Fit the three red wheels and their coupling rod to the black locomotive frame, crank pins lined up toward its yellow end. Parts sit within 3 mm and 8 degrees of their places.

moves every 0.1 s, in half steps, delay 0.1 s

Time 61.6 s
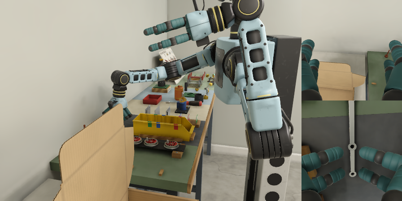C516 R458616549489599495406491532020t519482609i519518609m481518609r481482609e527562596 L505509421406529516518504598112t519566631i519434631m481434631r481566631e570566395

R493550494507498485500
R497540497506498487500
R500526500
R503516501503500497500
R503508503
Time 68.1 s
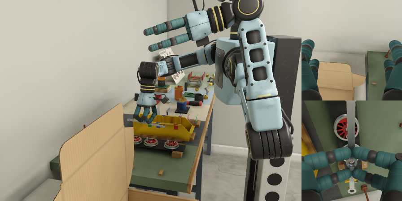C516 R494601503492599490462488408000t519492608i519508608m481508608r481492608e520554583 L505509421406529516518504598112t519566631i519434631m481434631r481566631e570566395

R506524493520484486500
R504510499
hold
hold
hold
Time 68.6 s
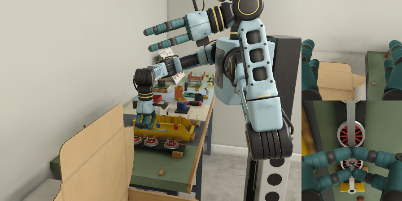C516 R495605502501600500471500404000t519492608i519508608m481508608r481492608e519553574 L505509421406529516518504598112t519566631i519434631m481434631r481566631e570566395

hold
R504508500
R508518499
R511528500
R511534500498498501500
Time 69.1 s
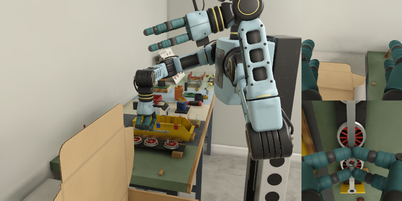C516 R496607501500600500471500404000t519492608i519508608m481508608r481492608e520555574 L505509421406529516518504598112t519566631i519434631m481434631r481566631e570566395

R509534501
R505530502
R503524501
R503520501
R503518501
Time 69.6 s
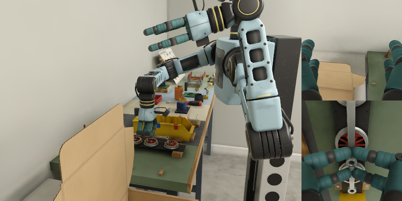C516 R496613501500600500472500404000t519492608i519508608m481508608r481492608e520557575 L505509421406529516518504598112t519566631i519434631m481434631r481566631e570566395

R503518501e500500496
R503516501
R503514501
hold
R501504502
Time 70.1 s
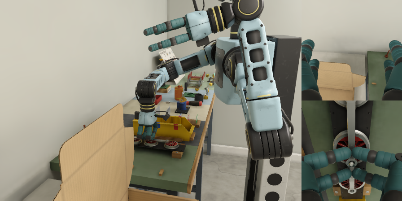C516 R497617501500600500472500404000t519492608i519508608m481508608r481492608e521558574 L505509421406529516518504598112t519566631i519434631m481434631r481566631e570566395

hold
hold
hold
hold
hold
hold
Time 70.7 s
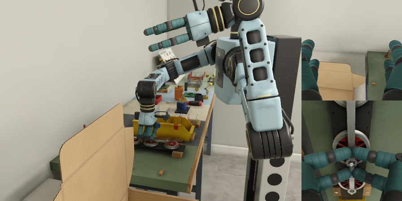C516 R496617501500600499472499404000t519492608i519508608m481508608r481492608e521558574 L505509421406529516518504598112t519566631i519434631m481434631r481566631e570566395

Rt500504498i500493495m500493494r500507495
R501500504t500502499i500497498m500497498r500503498
R501498504t500499500i500501500m500501500r500499500
R501496502t500497500i500503500m500503500r500497500
R503488501t500495500i500505500m500505500r500495500
R503476501t500486500i500515500m500515500r500486500
R503456503t500479507i500522507m500522507r500479507
R503434503498500501500r500482507
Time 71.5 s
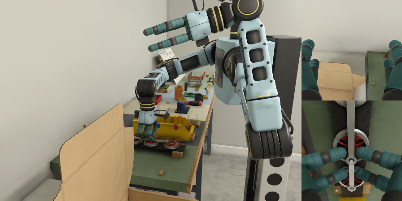C516 R496615501500600499472499404018t519482609i519517609m481517609r481483609e521557574 L505509421406529516518504598112t519566631i519434631m481434631r481566631e570566395

R509412501491500503500
R516394498486500507500
R534388494479500508500
R553390487478500508500
R573400479476500509500
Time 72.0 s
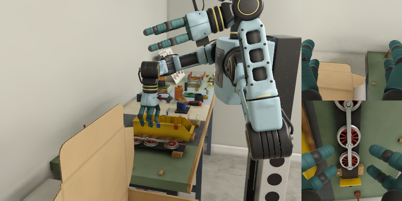C516 R500594500496599489472489405047t519469615i519532615m481532615r481469615e519551580 L505509421406529516518504598112t519566631i519434631m481434631r481566631e570566395

R588414474478500508500e496482512
R598424470478500508500
R600434469478500508500
R590444473479500508500
R574454477482500504500
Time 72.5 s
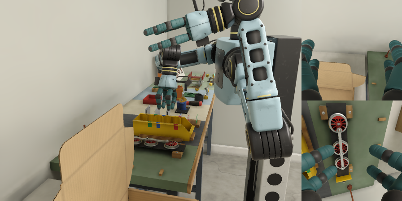C516 R518578494489596474473472408047t519469615i519532615m481532615r481469615e518549581 L505509421406529516518504598112t519566631i519434631m481434631r481566631e570566395

R550470486
hold
hold
hold
hold
